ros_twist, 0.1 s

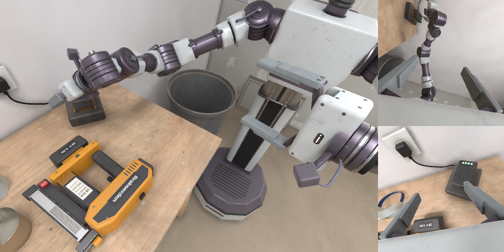R 601 -600 1074, 6 -73 -68, -100 -2 -7, 104. L 558 -80 1320, -30 -94 -14, -6 -13 99, 104. Camera 859 -71 1526, -62 -25 -75, -50 85 13

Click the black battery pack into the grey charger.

finished: true
